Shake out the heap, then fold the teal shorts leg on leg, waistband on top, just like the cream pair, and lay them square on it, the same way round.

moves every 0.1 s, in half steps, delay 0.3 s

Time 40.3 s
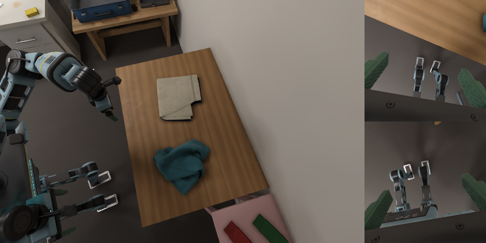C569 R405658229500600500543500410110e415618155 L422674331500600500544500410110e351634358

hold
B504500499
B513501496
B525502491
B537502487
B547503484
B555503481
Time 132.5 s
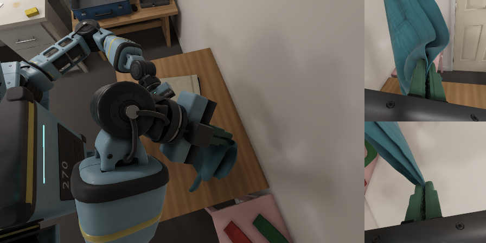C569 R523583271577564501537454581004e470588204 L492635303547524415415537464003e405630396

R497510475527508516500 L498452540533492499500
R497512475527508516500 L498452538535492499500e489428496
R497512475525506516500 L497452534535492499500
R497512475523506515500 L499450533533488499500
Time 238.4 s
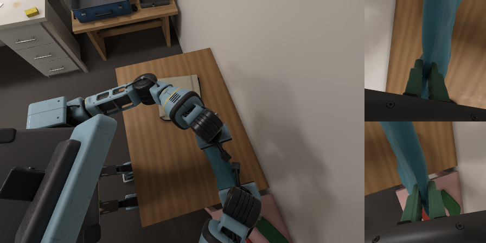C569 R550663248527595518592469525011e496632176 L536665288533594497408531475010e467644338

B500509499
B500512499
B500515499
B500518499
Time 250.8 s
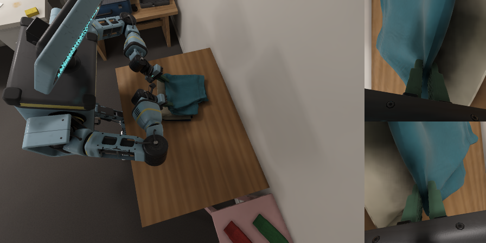C569 R483727360566573518573432508011e474665282 L476729401568573496427568492010e416689477

hold
hold
hold
hold
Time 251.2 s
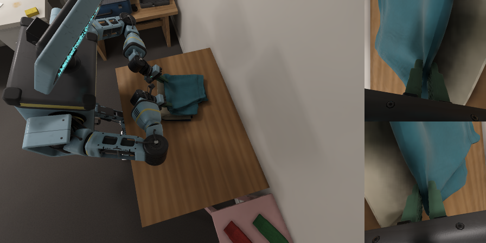C569 R483727360566572518572432508011e474666282 L476729401568573496427568492010e416689477

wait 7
R492502498 L492504498500500498500
R486504497 L484506497
R478508496 L478508496
R477510495 L477508495500500498500
R475510495498500498500e500506510 L473512494
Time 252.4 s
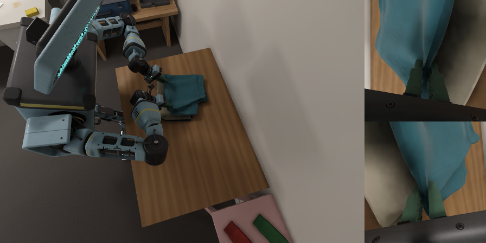C569 R481728360566573518572432508011e474666282 L474730401569572496428568492010e415690477

R475510493e500506510 L473512492498500498500
R478508496e501506506 L478508496
R482506496 L482506496
R490502498 L490504498
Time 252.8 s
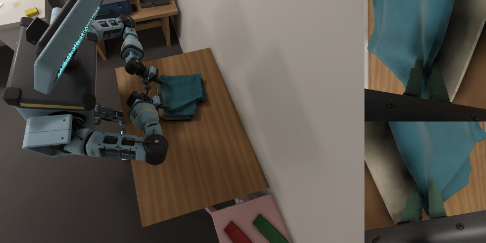C569 R476730359567572518572431508011e474668284 L469732400570571496429570491010e413693477

R496502499 L496502497
hold
hold
R502498500502500498515 L502498500500500500516
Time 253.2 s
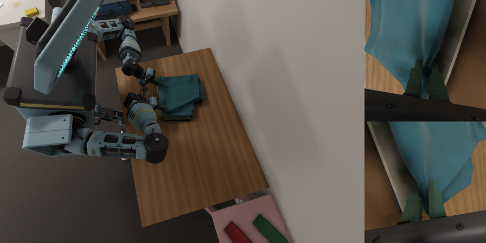C569 R474731358567572518572431508011e474669285 L467733399570571495429570491010e412694477

R504496499502500498533 L504496501502500500534
R506492499 L508492502
R510488502500500500531 L510488502500500500526
R508486502 L506488501
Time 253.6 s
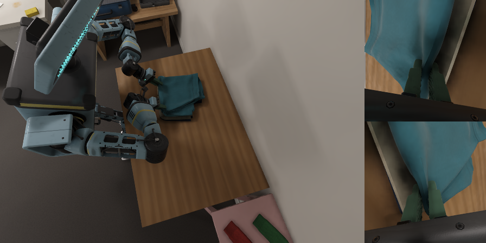C569 R474731358568571518571430508022e474669284 L467733399570571496429570492027e413694477

R504488501 L500490500
R496488499499500504500 L496488499500502502500
R490490498498500508500 L490490498500502508500
R484494499500500510500 L484494499500500512500
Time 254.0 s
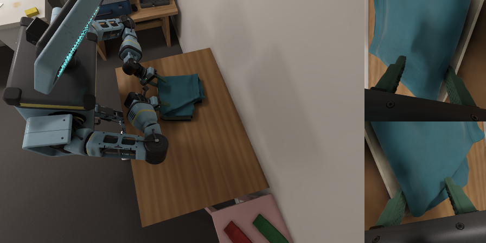C569 R476728358568571518571430508060e474667283 L468730399570571496429570492060e414692477

R478496497499500514500 L478496497499500514500e510488500
R476500497498500518500 L476500497499500516500
R476500497498500520500 L478502497498500520500
R480492496498500520500 L482492498498500520500
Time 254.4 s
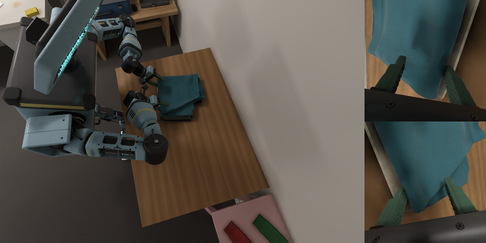C569 R473726358563576518576435508060e474666282 L466729399565576495424565492060e415690477

R485478495498500520503 L484478501498500520503
R491462494497500522500 L487464503497500522500
R498450491497500524508e501456476 L494452509497500524508
R515440489496500528500 L509440516498500528500
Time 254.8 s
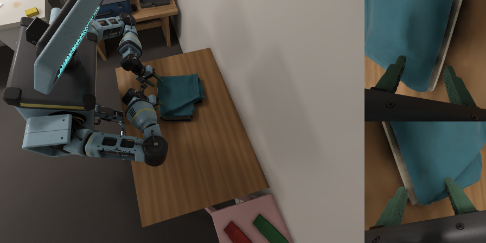C569 R468725357551584517584447509060e474665280 L461727399554584494416553491062e417688477

R532430484494502529507 L524432521500500531507
R543430482494502527500 L536430524500500529500
R544434485495500523507 L541432529501500525507
R546438487496500518500 L543436531502498519500
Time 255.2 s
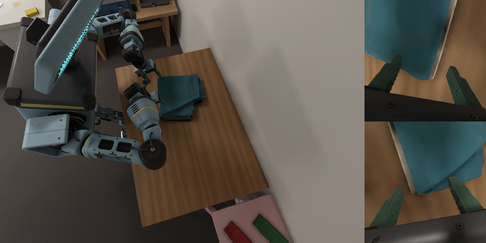C569 R469713355534593514593464510077e474655273 L461715401537593493407536490077e422678478

R550440488496500511506 L544438532501498513506
R551446490496500509500 L548440535502500511500
R553448493496502509506 L550444537504500511506e515450495
R550454494498502510500 L550450537504500511500e513444497
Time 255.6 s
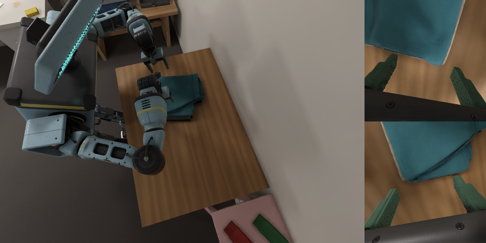C569 R479699352519598510597480511091e472648269 L471701407521598493403520489090e427669477

R548460496498500508503 L548454535502500509503e514444493
R542472496496500507500 L541464529503500507500e512458492
R533478499497500505500 L534472525501498504500e508466493
R518488500 L519486514e503480496
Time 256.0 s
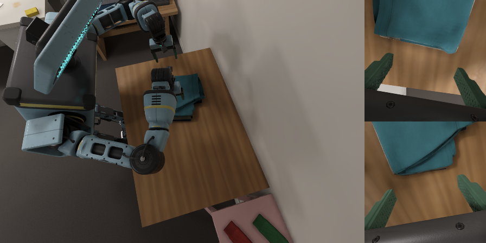C569 R490688350512599508599487511100e472643271 L481689415513599495401512490100e430658475

L507496506500500500500
hold
hold
hold
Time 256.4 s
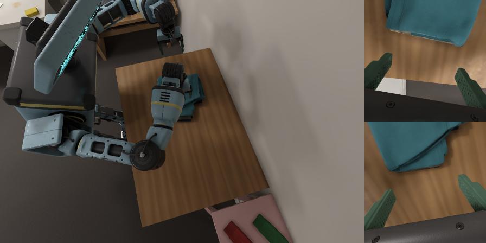C569 R496683350508599507599491512100e473642273 L487683420510599495401509489100e431653475

hold
L500500498
L502500498
hold
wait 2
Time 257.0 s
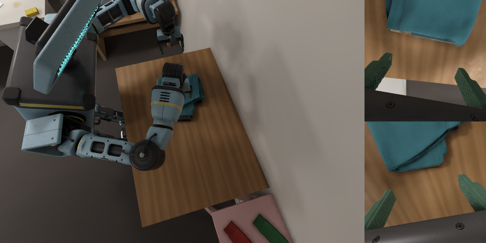C569 R496684350509599507599491511100e473642273 L488684420510599496401509489100e431653474

hold
hold
hold
hold
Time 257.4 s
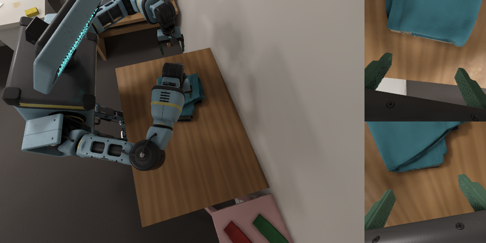C569 R496684350509599507599491511100e473642273 L488684420510599496401509489100e431653474

hold
hold
hold
hold
